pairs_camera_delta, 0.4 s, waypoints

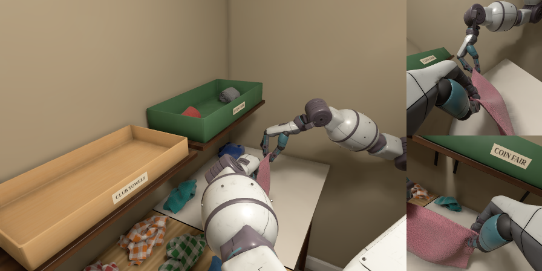R 271 85 1068, -20 92 32, -84 -34 43, 0, tips 22 48 154, 30 67 156, 6 64 155. L 157 165 903, 14 64 76, -43 73 -54, 0, tips 22 -49 152, 30 -68 154, 6 -67 153. Base. Camera 1518, -5 -91 -41

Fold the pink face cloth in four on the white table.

R: position x=+30 y=+33 z=-5 rotation rx=-0.2 ry=+1.0 rz=-1.7 thumb thumb_x=+1 thumb_y=+16 thumb_z=-6 index index_x=-1 index_y=-13 index_z=-5 middle middle_x=+1 middle_y=-4 middle_z=-2 | L: position x=+31 y=+34 z=-5 rotation rx=-0.6 ry=+2.1 rz=+0.0 thumb thumb_x=+1 thumb_y=-8 thumb_z=-3 index index_x=-1 index_y=+8 index_z=-3 middle middle_x=+0 middle_y=+0 middle_z=-1 | base forward=+0 left=+0 turn_left=+0.0
